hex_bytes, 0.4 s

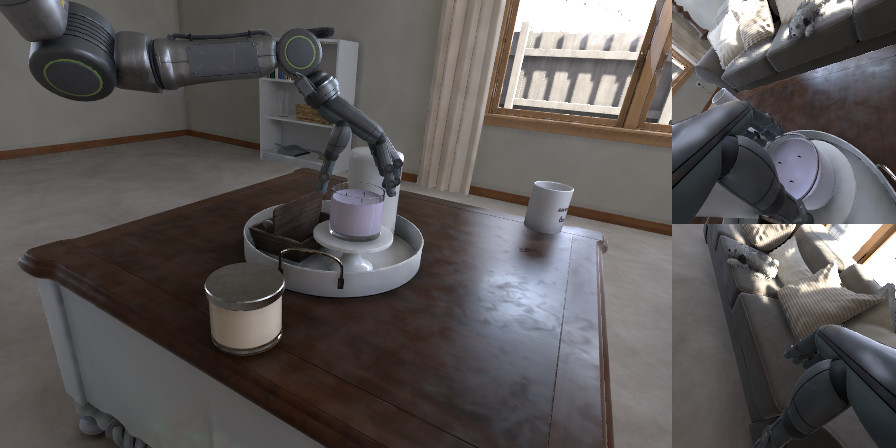R 243 74 -262, 0 100 0, 97 0 23, 114, tips 18 -13 147, 25 124 148, 5 125 149, -15 125 145, -33 123 122. L 50 206 698, 0 100 0, -100 0 -6, 112, tips 18 7 148, 25 -122 149, 4 -124 149, -15 -119 145, -32 -115 127. Camera 871, 2 38 93, 100 -6 0

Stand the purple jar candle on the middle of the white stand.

8008008008008008000008008008008008008008008008008008008008008008009B9A6150A8008008000008028168008008008007FF8248028007F18018007BE7DD
